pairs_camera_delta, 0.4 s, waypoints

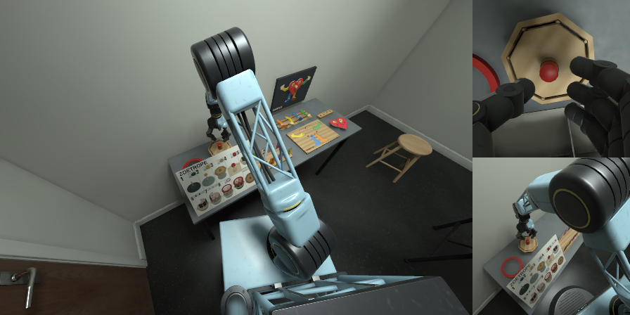R -112 -132 1027, 0 58 81, 95 -24 18, 36, tips 0 -31 176, 30 29 178, 0 28 178, -30 28 178. Camera 917, 0 -59 -81

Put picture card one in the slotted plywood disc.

position x=+25 y=+0 z=+0 rotation rx=+0.0 ry=-0.3 rz=-0.3 grip=-6 thumb thumb_x=+0 thumb_y=+4 thumb_z=-1 index index_x=+0 index_y=-2 index_z=+0 middle middle_x=+0 middle_y=-2 middle_z=+0 ring ring_x=+0 ring_y=-2 ring_z=+0
